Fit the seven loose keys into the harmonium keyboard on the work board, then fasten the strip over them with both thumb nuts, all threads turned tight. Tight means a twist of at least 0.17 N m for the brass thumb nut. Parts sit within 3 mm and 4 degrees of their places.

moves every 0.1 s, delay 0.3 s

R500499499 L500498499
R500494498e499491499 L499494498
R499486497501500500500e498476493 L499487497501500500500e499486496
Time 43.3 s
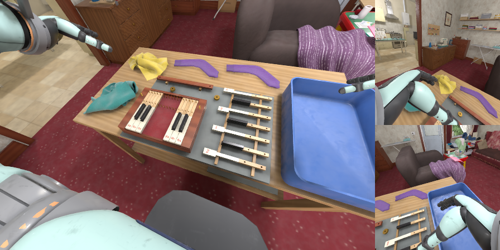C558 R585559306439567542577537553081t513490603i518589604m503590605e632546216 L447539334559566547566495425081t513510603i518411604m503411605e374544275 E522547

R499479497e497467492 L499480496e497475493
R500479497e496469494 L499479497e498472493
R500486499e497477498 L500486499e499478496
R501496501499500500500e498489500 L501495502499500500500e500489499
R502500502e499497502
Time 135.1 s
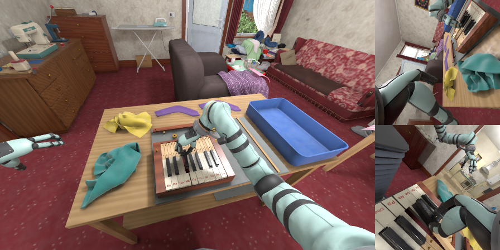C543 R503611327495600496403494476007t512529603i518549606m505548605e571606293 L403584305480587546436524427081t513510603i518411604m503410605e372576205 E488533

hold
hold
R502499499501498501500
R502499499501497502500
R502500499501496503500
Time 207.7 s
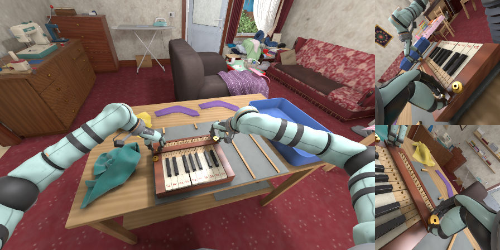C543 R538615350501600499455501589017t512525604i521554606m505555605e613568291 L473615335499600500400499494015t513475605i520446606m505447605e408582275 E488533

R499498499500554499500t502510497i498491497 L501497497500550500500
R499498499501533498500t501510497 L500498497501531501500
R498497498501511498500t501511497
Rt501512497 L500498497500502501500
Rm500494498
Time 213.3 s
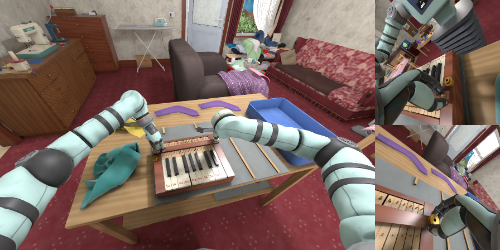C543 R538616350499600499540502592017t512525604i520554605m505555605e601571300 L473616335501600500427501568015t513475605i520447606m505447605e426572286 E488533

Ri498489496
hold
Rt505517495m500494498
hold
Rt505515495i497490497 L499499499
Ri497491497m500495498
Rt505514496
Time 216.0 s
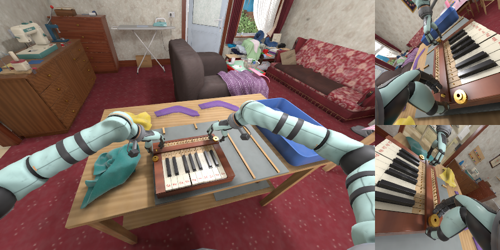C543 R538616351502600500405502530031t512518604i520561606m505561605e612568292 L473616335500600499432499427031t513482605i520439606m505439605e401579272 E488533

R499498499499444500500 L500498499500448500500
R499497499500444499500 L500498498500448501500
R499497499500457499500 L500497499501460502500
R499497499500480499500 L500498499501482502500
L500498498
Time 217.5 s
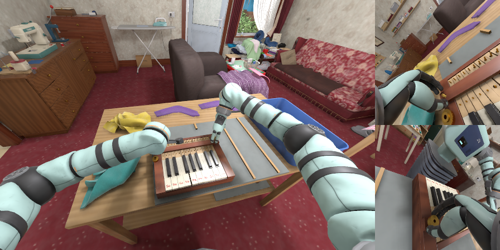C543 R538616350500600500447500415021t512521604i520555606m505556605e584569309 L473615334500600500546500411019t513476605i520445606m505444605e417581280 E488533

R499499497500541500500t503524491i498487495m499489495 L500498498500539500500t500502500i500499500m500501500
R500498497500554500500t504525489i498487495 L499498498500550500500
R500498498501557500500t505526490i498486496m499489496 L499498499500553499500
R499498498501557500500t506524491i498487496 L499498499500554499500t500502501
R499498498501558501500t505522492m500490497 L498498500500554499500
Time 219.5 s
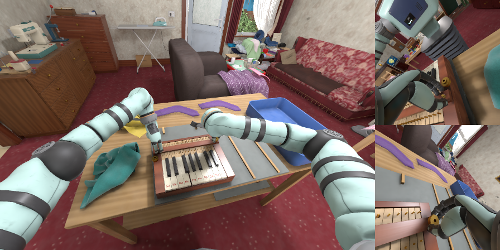C543 R538615351500600500557500582017t512524604i521553605m505554605e594569305 L473615335500600500441500581016t513475605i520447605m505447605e435568289 E488533

R499494498t503514496i498491497 L499495498
R498487498t503513496 L499488498
R498481499 L498483497
R499478498 L498482497
R499485498t499493503i501506502m500502501 L499486497
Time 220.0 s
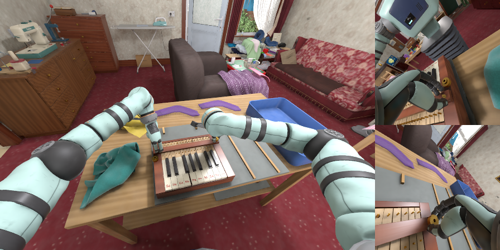C543 R538615350500600499557500582017t512524604i520554605m505554605e594569304 L473614335500600500441500581016t513475605i520446605m505447605e435568289 E488533

R500492499 L500492498
hold
Rt499496501
R499498499
L499498498
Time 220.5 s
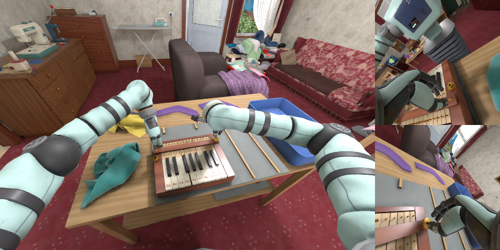C543 R538608350500600500557500582012t513527604i520552605m505552605e595564306 L473608335500600500441500581016t513475605i520446605m505447605e433564290 E488533

hold
hold
L499498495500493500500t500504500i500496500m500496501
L499498492500484499500t500510500i500490500m500490501
L499498489499477498500t500509500m500491500
L499498487499472498500
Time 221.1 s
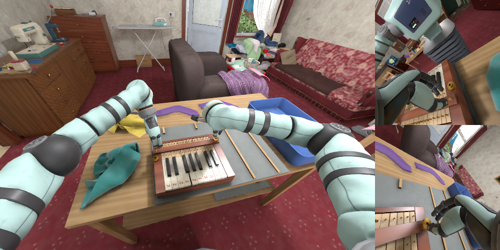C543 R538608350500600500557500582015t513525605i520554606m505553605e595564306 L473608335500600500441500581016t513475605i520446605m505447605e433564290 E488533

L499498486499469498500
L500498487499469497500
L500500488499470497500
L500503488499473498500
L500506491499481498500
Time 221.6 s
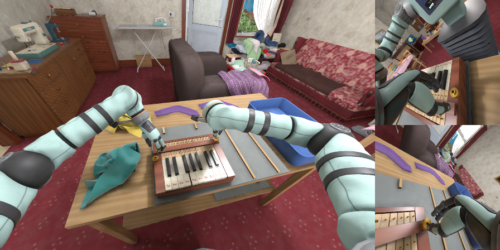C543 R538608350500600500557500582015t513525605i520554606m505553605e595564306 L474608330502600499412502547034t513484605i520437605m505437605e416571283 E488533

L499508494500488499500
L500506497500494499500
L500502498
L500500499500500500500
hold
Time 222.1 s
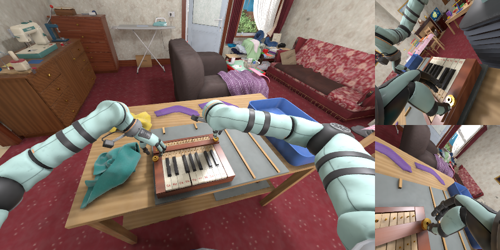C543 R538608351500600500557500582015t513525605i520554606m505553605e595564306 L474610325505600500400505506035t513484605i520437605m505437605e404578274 E488533

hold
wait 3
L501499500
hold
L500498499
hold
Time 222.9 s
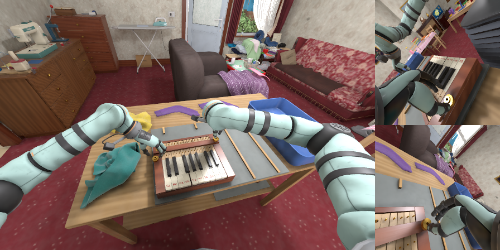C543 R538608351500600500557500582015t513525605i520554606m505553605e595564306 L474611325505600500400505505035t513484605i520437605m505437605e403579273 E488533

hold
L499507498
L499515498
L499515498
L500511498
hold
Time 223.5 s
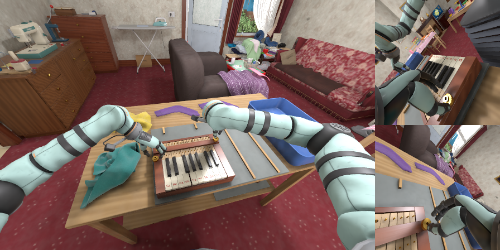C543 R538608351500600500557500582015t513525605i520554606m505553605e595564306 L474614325505600500400505505035t513484605i520437605m505437605e404580273 E488533

L500500499
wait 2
Lt501493500i498506500m498506500
Lt501492500i498509500m498508500
hold
Lm500504500
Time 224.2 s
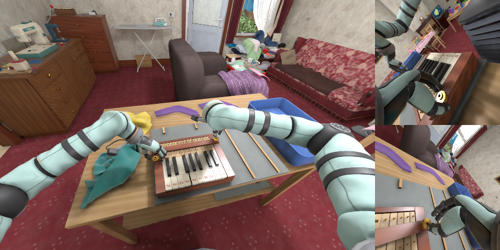C543 R538608351500600500557500582015t513525605i520554606m505553605e595564306 L474618325505600500400505505035t513484605i520437605m505437605e404583272 E488533

Lt500498500
Lt500498500
Lt500496499i500502500m500502500
Lt500495499m500503500
Lt500494498i500503499
Lm500504499
Li499503498
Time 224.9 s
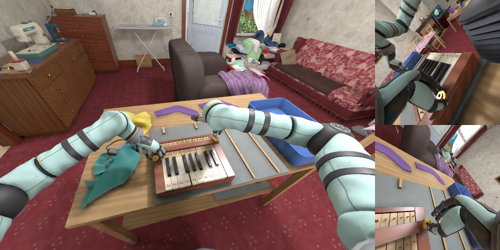C543 R538608351500600500557500582015t513525605i520554606m505553605e595564306 L474618325505600500400505505019t514477605i518445606m504445605e404583272 E488533

Lt499494498m499504498
L500497499
L500489499
L500478499
L500463499500499499500
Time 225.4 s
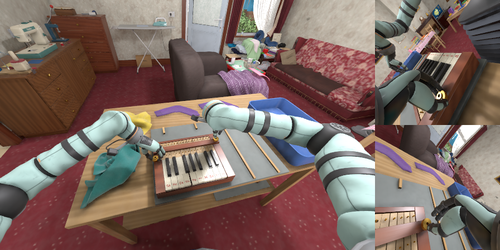C543 R538608351500600500557500582015t513525605i520554606m505553605e595564306 L474618325505600500400505505018t514476604i517446605m503446606e404583272 E488533

L500452499499497497500
L500454501496490492500
L500461502492483487500
L500470502491480484500
L500476503491479483500
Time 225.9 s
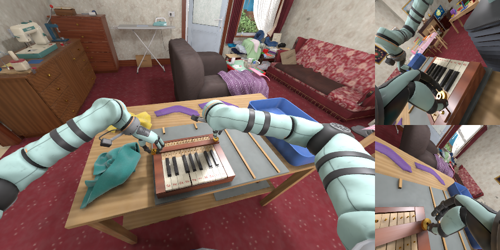C543 R538608351500600500557500582015t513525605i520554606m505553605e595564306 L474604325507600500400507503017t513476604i517446604m502446605e402575274 E488533

L500479503491478482500
L501480502491478482500
L501480501492478482500
L501480501492478483500
L501480501491478483500
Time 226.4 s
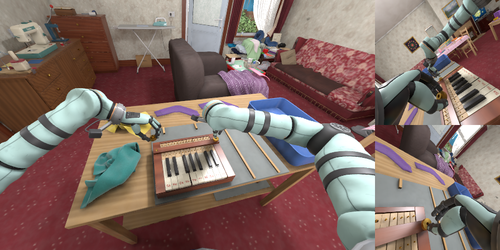C543 R538608351500600500557500582015t513525605i520554606m505553605e595564306 L475587327537593492412532464017t513476604i517446604m502446605e395575269 E488533

L502480501491478482500
L502479501492478482500
L502480500492478483500
L503481499491479483500e498507494
L504480499491479483500e508522497
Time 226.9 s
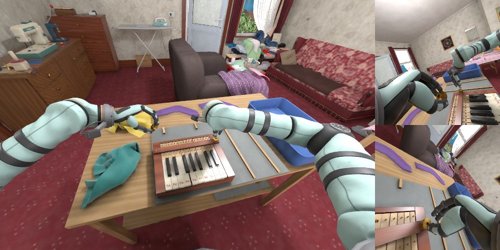C543 R538608351500600500557500582015t513525605i520554606m505553605e595564306 L477576329567574500450546427017t513476604i517446604m502446605e389577260 E488533

L504479501491478483500e517532501
L503479501492478482500
L503481501492479483500
L503483501493481486500
L502487500495486490500
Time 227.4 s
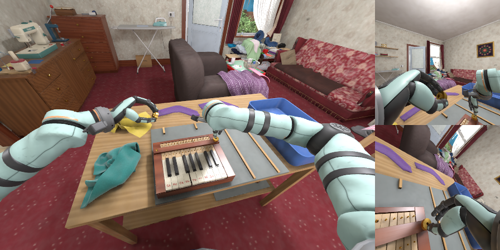C543 R538608351500600500557500582015t513525605i520554606m505553605e595564306 L479565330583552521498540408017t513476604i517446604m502446605e390583258 E488533

L501491499496490493500
L501495499498494496500
hold
hold
hold
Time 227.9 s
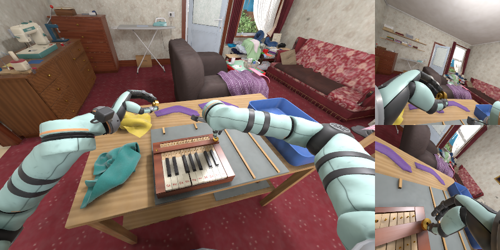C543 R538608351500600500557500582015t513525605i520554606m505553605e595564306 L480557331584535541534526409017t513476604i517446604m502446605e402595261 E488533

hold
R496493498497501505500t500495500i500505500m500505500
R492487497493502511500t500490500i500510500m500511500
R488481496488503517500t500490500i500510500
R484478496485504522500
R483476495484504524500
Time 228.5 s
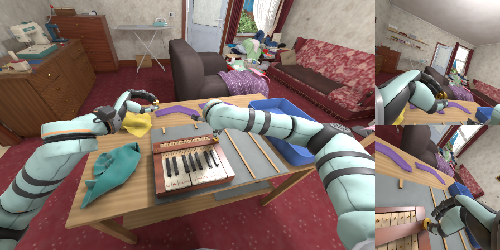C543 R537607351497600498558503582017t513524605i520554606m505554605e595564306 L480556331584534543536525410017t513476604i517446604m502446605e403596262 E488533

R483476495484504524500
R483476495484504524500e501504499
R483477495484504524500e500508499
R482478495484504524500 L500498499
R482478495485505524500
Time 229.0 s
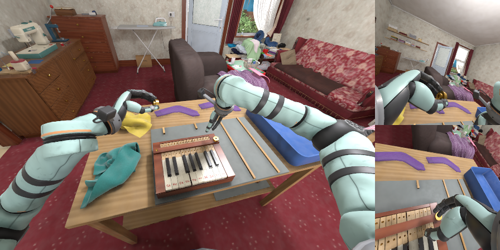C543 R527596348459587474553547571037t512515605i520564606m505564605e597560306 L480556331584534543536525410017t513476604i517446604m502446605e403596262 E488533

R482478494484505524500
R482478494484504524500
R481479494484504524500e495518499
R481479493484504524500e493522498
R480479493484504524500
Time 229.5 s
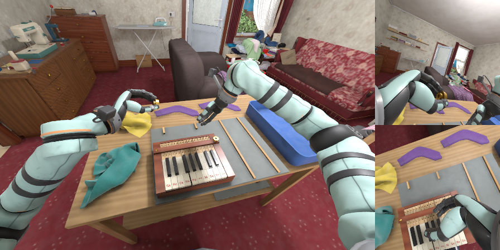C543 R516583345424549458528584547037t512515605i520564606m505564605e597564305 L480556331584534543536525410017t513476604i517446604m502446605e403595262 E488533

R480479493485504524500
R477480491486504523500
R474480489487504520500
R473483488491503513500
R474488488496501507500
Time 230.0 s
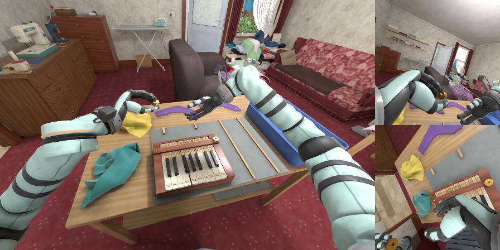C543 R505570342410497457488598518037t512515605i520564606m505564605e594574304 L480557332584534543536525410017t513476604i517446604m502446605e403596262 E488533

R477491490
R483493492
R491496494
R497498497
R499498498
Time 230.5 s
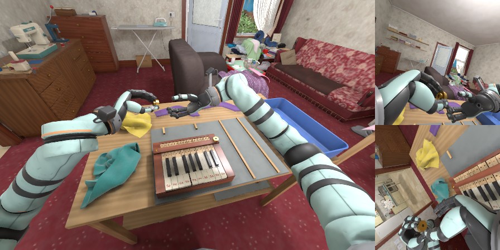C543 R491561337412472463468594505037t512515605i520564606m505564605e588581304 L480557332584534543536525410017t513476604i517446604m502446605e403596262 E488533

hold
hold
hold
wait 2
R501499500
R501499500499500500500
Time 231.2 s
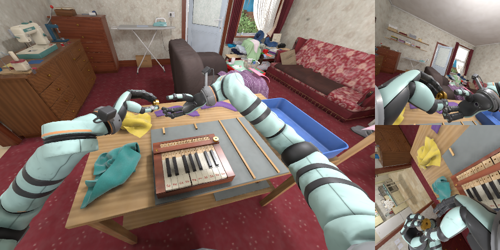C543 R489561336412472463468594505037t512515605i520564606m505564605e586580305 L480557332584534543536525410017t513476604i517446604m502446605e403596262 E488533

hold
hold
R497497497
R494496496501500500500
R493496496e493503502
R494497497
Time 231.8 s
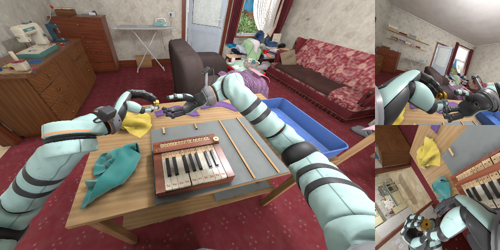C543 R489561336412471463468595504037t512515605i520564606m505564605e586580305 L480557332584534543536525410017t513476604i517446604m502446605e403596262 E488533

R497498498
R499498498
hold
hold
hold
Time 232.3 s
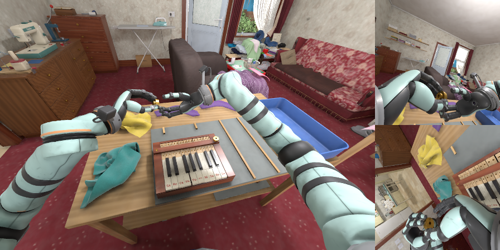C543 R486559335412472463468594505037t512515605i520564606m505564605e584580306 L480556331584534543536525410017t513476604i517446604m502446605e403595262 E488533

R496497498
R493496496
R492496495
R493496495
R495496496
hold
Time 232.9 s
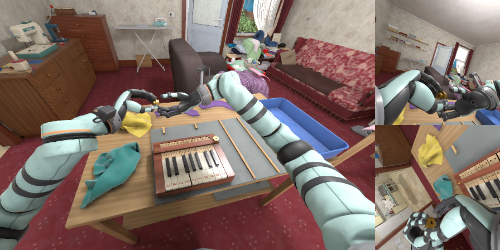C543 R485559334412472463468594505037t512515605i520564606m505564605e583580306 L480556331584534543536525410017t513476604i517446604m502446605e403596262 E488533

hold
hold
Rt501509500i498490500m498490500
hold
Rt501508500m499492500
hold
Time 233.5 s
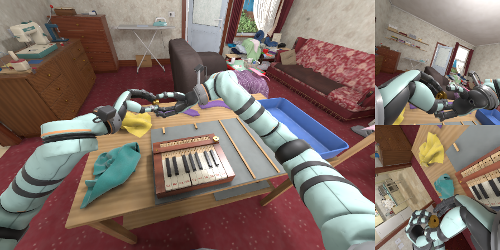C543 R482558333412472463468594505037t513515605i520564606m505564605e582580307 L480556331584534543536525410017t513476604i517446604m502446605e403596262 E488533

hold
Rt500503499i499498499m500498500
Rt500505499i499497499
Rt500505498i499496498m500497499
Rt500506498
Rt500506498i500495498m500497498
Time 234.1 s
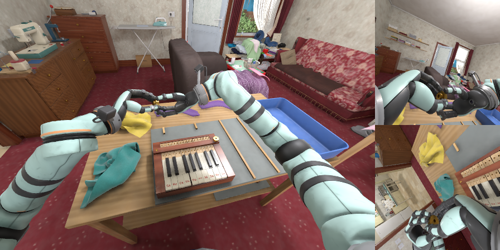C543 R483558333412472463468594505019t514523605i518555605m504555606e582580307 L480556331584534543536525410017t513476604i517446604m502446605e403596262 E488533

Rt500507498i501495499
hold
Lt498507500i500493500m500493500
Lt497517499i499492499m500491499
Lt497517499m500492498
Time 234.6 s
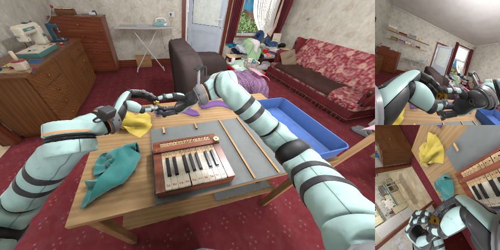C543 R482558333412472463468594505018t514524604i518554605m503554605e582580307 L480556331584534543536525410017t513476604i517446604m502446605e403596262 E488533

Li500489500m500490500
Lt499501500i501493501m501494501
Lt500496501i501496501
Li501500501m501500501
hold
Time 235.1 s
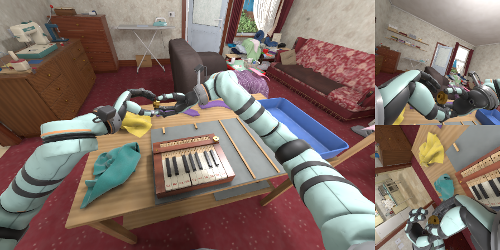C543 R483558333412472463468594505018t513524604i518554605m503554605e582580307 L480556331584534543536525410045t510493603i516435604m502435604e403596262 E488533

hold
Lt500499500
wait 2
L494496496
L487493492
L477489487
L468487483500500501500
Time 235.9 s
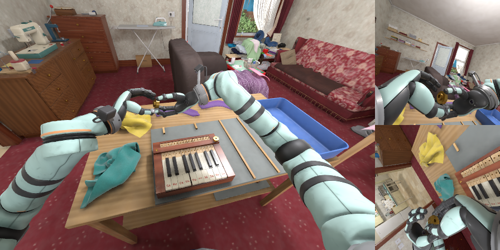C543 R483558333412472463468594505018t513524604i518554605m503554605e582580307 L480556331584534543536525410042t510488604i518433605m503433605e403596262 E488533

L460491480501502507500
L456496480502504514500
L459504483503506520500
L464512487504507525500
L466516489505508527500
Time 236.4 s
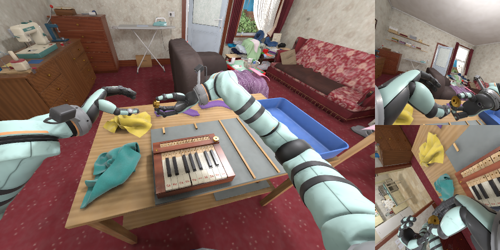C543 R483558333412472463468594505018t513524604i518554605m503554605e582580307 L465552324582538542534527410042t510488604i518433605m503433605e389589252 E488533

L467516489505508527500
L468516489504508527500
L468517489504507528500e490479473
L468517488504507528500e494484476
L468517489504508528500
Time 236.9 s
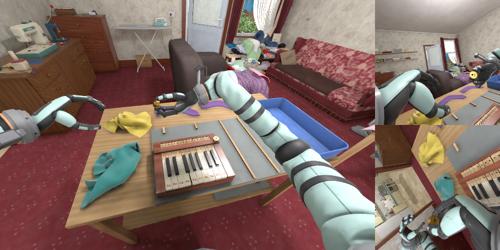C543 R483558333412472463468594505018t513524604i518554605m503554605e582580307 L444560317563568537506544410042t510488604i518433605m503433605e373573230 E488533

L468517489505508528500
L468518488504507527500
L468519487504507528500
L469518488504507528500e501503483
L471517489504507526500
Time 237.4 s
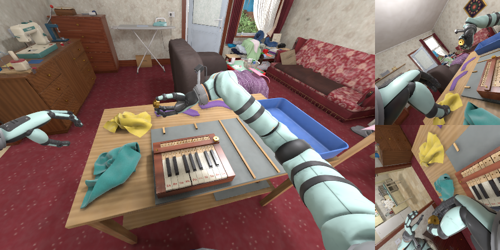C543 R483558333412472463468595505018t513524604i518554605m503554605e582580307 L425571312526589538469545416042t510488604i518433605m503433606e369564215 E488533

L474515490504506523500
L481511492502504517500
L488507495501502511500
L494503497501501506500
hold
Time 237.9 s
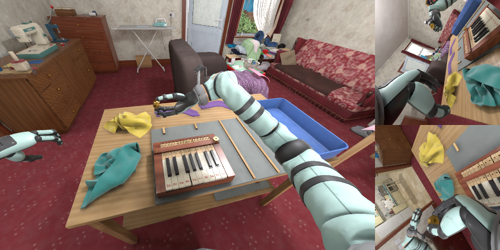C543 R483558334412472463468595505018t513524604i518554605m503554605e582580307 L407582306488589544440529425042t510488604i518433605m503433605e370565204 E488533

L501498499
hold
hold
hold
L502498499
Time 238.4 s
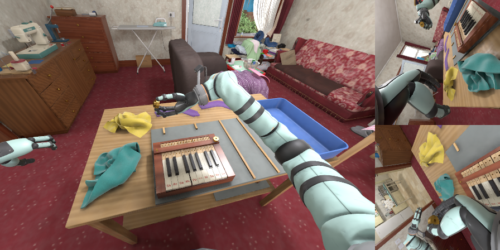C543 R483558334412472463468595505018t513524604i518554605m503554605e582580307 L403584305480587546436524427042t510488604i518433605m503433605e370566202 E488533

hold
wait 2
R500501500505497501500
R499504501511493502500
R498506502517488502500
R497508502522485503500
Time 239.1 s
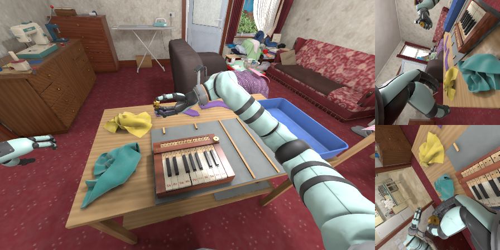C543 R483558334412472463468595505018t513524604i518554605m503554605e582580307 L403584305480587546436524427042t510488604i518433605m503433605e370566203 E488533

R496509502524484503500
R497508501524484503500
R497508501524484503500
R497508501524484503500e478497505
R496508501523484503500
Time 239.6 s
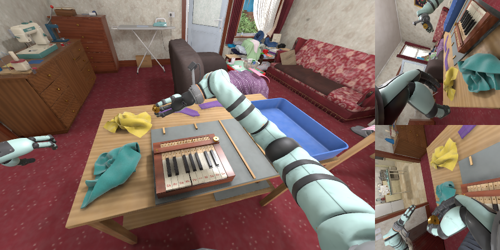C543 R481563334425485436459587528018t513524604i518554605m503554605e575580309 L403584305480587546436524427042t510488604i518433605m503433605e370566203 E488533

R496508501523484503500
R496507500524484503500
R497507499524484503500
R497507499524484503500
R497508499524484503500
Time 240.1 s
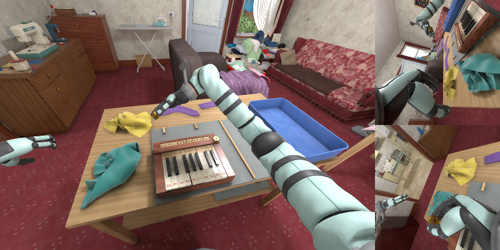C543 R480570335448515416442566547018t513524604i518554605m503554605e564578311 L403584305480587546436524427042t510488604i518433605m503433605e370566202 E488533

R496508499524484503500
R497508499524484503500e484501499
R497507498524484503500e485503498
R497507498524484503500
R497508498524484503500
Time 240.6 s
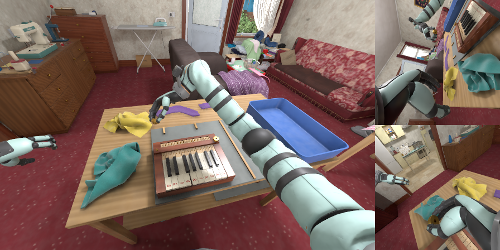C543 R478576335473552419423539551018t513524604i518554605m503554605e556576312 L403584305480587546436524427042t510488604i518433605m503433605e370566202 E488533

R498509497523483503500
R498509497523483503500
R498508497524484503500
R498508497524484503500
R498509497523484503500e492516492
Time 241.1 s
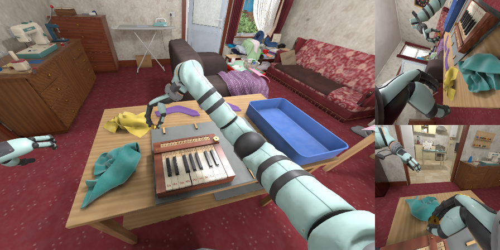C543 R476583335491583445407514535018t513524604i518554605m503554605e551579311 L403584305480587546436524427042t510488604i518433605m503433605e371566203 E488533

R498509497522485503500
R499508497520487502500
R500505497514490501500
R500503498509493501500
R500501499505497501500
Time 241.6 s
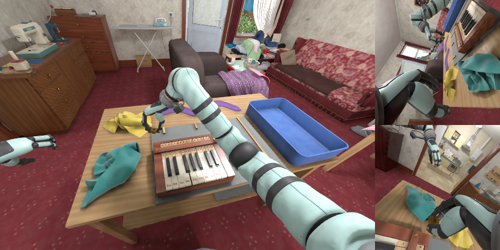C543 R475589335496599484400498508018t513524604i518554605m503554605e548586307 L403583305480587546436524427042t510488604i518433605m503433605e371566202 E488533

hold
R501498499500500500500
hold
hold
hold
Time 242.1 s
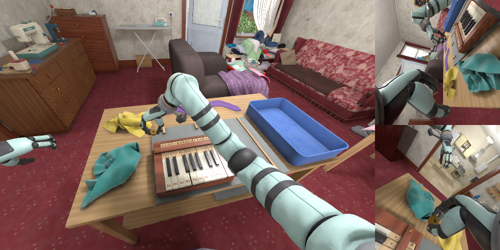C543 R474591335496600500400496496018t513524604i518554605m503554605e548590305 L403583305480587546436524427042t510488604i518433605m503433605e371566203 E488533

R502498499
R503498499
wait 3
R501510499
R501522499
R501531498499499501500
